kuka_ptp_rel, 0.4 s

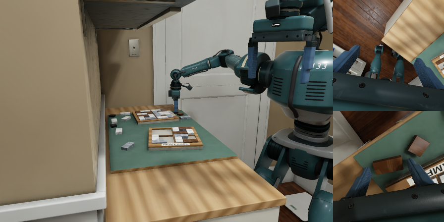R joints 73 128 -97 84 -77 72 -3, 60 -707 36, 0 0 -100, 69 72 0, 73. L joints 133 18 -111 72 -50 98 -131, 480 96 335, 0 0 -100, 0 -100 0, 110. Torso joints 352. Base. Camera 1024 361 398, -62 -74 -25, -77 64 -1

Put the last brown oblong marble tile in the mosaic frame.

R: PTP_REL {A1 0.17, A2 -0.23, A3 -0.69, A4 -0.10, A5 -0.02, A6 -0.58, A7 0.01}
